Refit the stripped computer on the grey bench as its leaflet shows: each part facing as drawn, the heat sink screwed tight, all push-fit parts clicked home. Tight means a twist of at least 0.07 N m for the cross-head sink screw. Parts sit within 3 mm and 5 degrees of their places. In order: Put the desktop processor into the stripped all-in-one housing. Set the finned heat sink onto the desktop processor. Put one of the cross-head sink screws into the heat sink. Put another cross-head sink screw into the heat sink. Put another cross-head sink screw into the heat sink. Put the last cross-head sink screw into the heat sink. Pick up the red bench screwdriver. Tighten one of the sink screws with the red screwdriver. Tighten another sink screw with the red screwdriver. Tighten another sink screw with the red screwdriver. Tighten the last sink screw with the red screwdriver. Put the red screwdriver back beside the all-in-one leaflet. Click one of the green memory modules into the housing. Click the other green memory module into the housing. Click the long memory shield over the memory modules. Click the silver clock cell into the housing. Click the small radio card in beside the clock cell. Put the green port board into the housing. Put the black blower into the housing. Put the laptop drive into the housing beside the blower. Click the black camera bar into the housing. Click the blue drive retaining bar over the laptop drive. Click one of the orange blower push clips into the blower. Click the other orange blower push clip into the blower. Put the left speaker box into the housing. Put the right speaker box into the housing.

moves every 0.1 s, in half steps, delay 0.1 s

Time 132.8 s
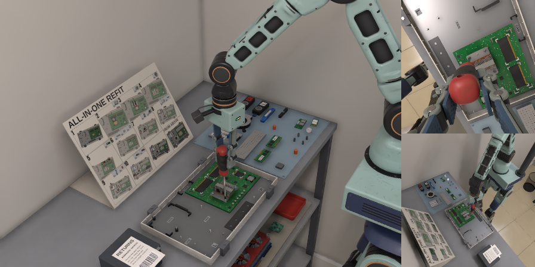C536 R506721520501600498429502571031e568591509

R505462506500440500500
R508476511500422500500
R511490517500412500500e513496510
R513496520500410500500
R516498521500412500500
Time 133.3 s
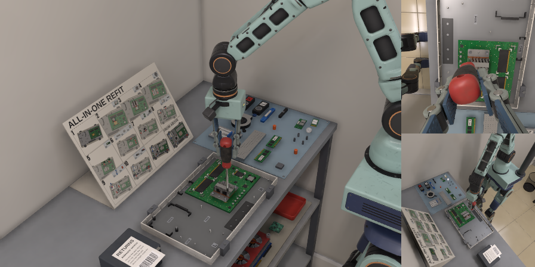C536 R508714523503600499401503512030e573589512

R514500522500412500500
R513500520500410500500
R513500520500410500500
R514500522501410502500
R514502522500412500500
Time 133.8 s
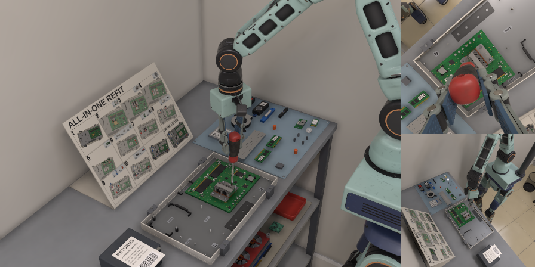C536 R512714529502600502425503434030e577588517

R513508517500420500500
R510514513500438500500
R505510506500464500500
hold
R500498500500498500500
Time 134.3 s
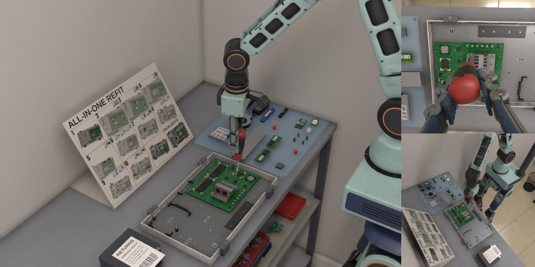C536 R514716532501600503471503404030e579588521

hold
hold
R500510500499500498500
R500520500e489512521
R500522500e491512524
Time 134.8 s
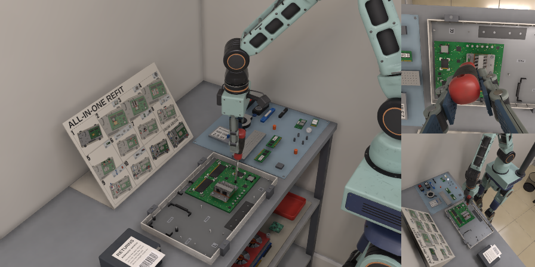C536 R515718532502600502471502404030e578590523

R500518500500508500500e492510516
R500508500500548500500
R501508502500590500500
R500508500500610500500
R500506500502614499500
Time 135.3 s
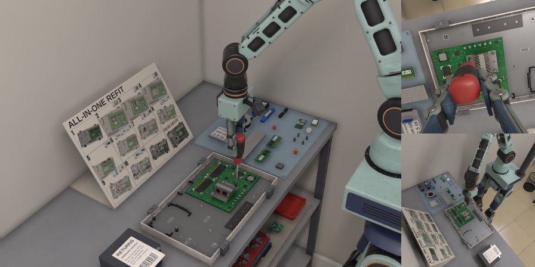C536 R514720532502600501432502426031e576590522

R500506500502614499500
R500506500502614499500
R502506499500614500500
R502506499502614499500
R500506500502614499500
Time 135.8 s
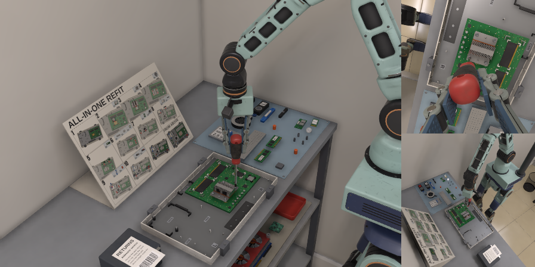C536 R514720532502600498403503524030e574590516

R500506500500614497500
R500506500500614500500
R502504499500612500500
R502504499502614499500
R500504500500614497500
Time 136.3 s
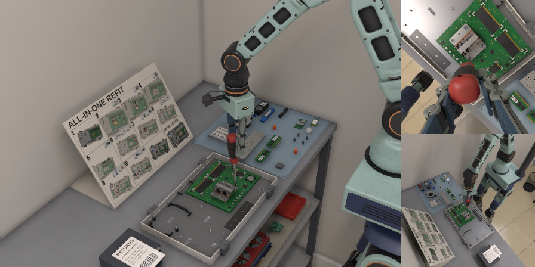C536 R515720533500600497474503597030e572589511

R500504500500614500500
R502504499500616500500e489500468
R502504499502616499500
R499504498502614499500
R500504500500614500500
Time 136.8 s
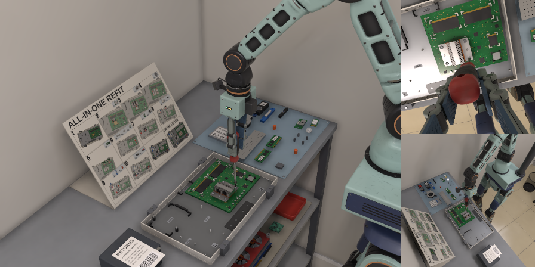C536 R515720532498600498573502569030e570589503

R500504500500612500500
R499504498500614500500
R499504498502616499500
R499504498502614499500
R500504500500616500500
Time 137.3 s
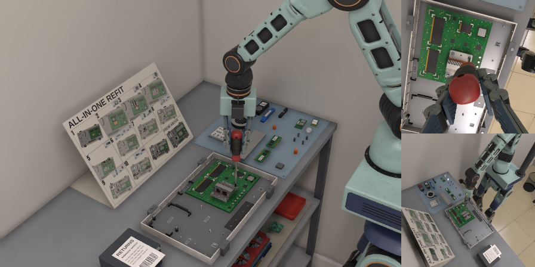C536 R515720532498600501595502470030e567590495

R500504500501614502500
R500504500503614500500
R497502500502616499500
R498502501502616499500e473526448
R498502501503614500500
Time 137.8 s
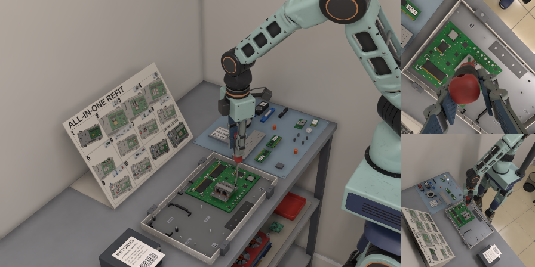C536 R515720532501600501518501402030e562594485

R499500498504604499500
R498492501503564500500
R498484501503516500500
R501484502500458500500
R500494497499410498500
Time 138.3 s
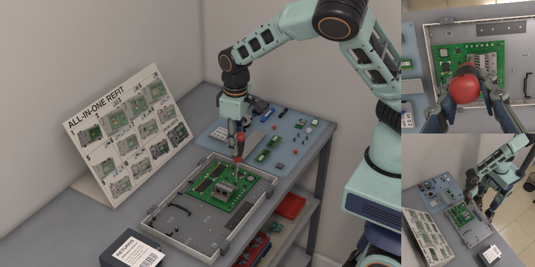C536 R514718532502600502464502407030e561595480

R500500500500390500500
R500500500500388500500
R500498500498390501500
R500500500498388501500
R501500502500388500500
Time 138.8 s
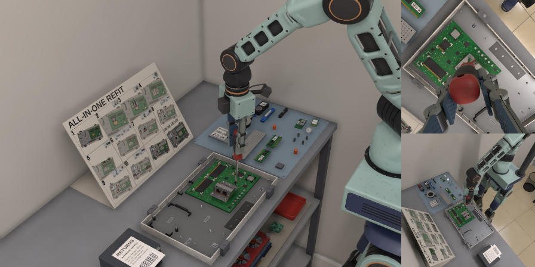C536 R514718532499600502562502421030e567590491

R500500500500386500500
R500498500499388498500
R500500500499388498500
R500500500498388501500
R500500500498386501500
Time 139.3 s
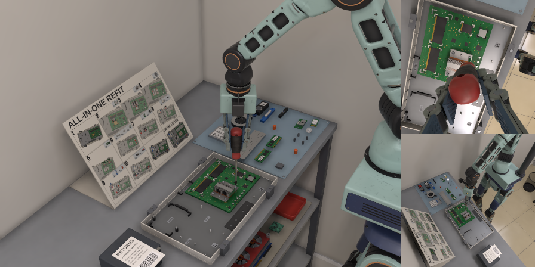C536 R514718532498600500599502517030e571588500

R500500500500388500500
R500500500500388500500
R500500500500388500500
R500498500500386500500
R500498500499386498500
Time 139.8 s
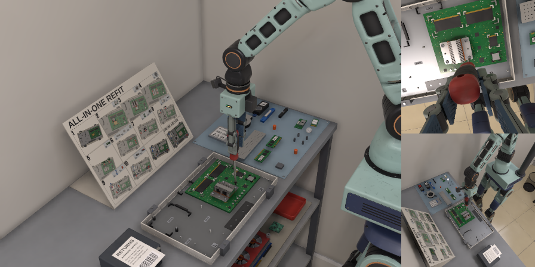C536 R514718532499600498533502594030e573588507

R500500500499388498500
R500502500498390501500e502502516
R502500499498388501500
R502500499500386500500
R500500500500386500500
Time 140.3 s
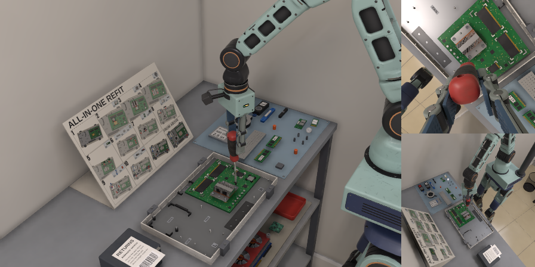C536 R515718532502600497433503574030e573589512

R500500500498388501500
R500500500498390501500
R500500500498388501500
R499498498498388501500
R500498500501388502500
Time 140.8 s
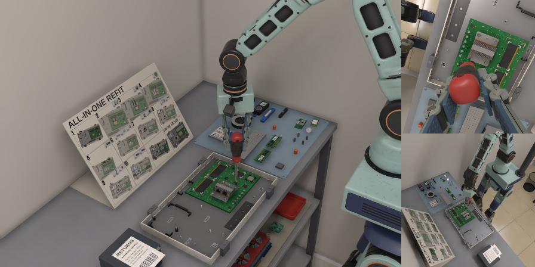C536 R515718532503600499403503477030e575589518

R500500500501388502500
R500500500498386501500
R500502500497394500500
R500510500500436500500
R500518500500484500500
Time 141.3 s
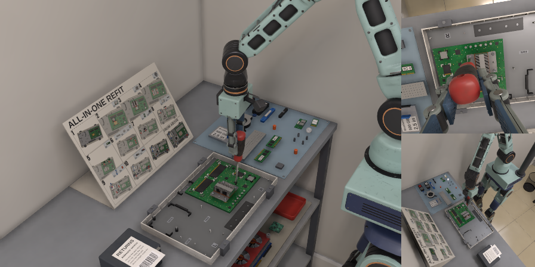C536 R515718532502600502467502405030e578590523

R500512500500542500500
R500504500500578500500
R500504500500560500500
hold
hold
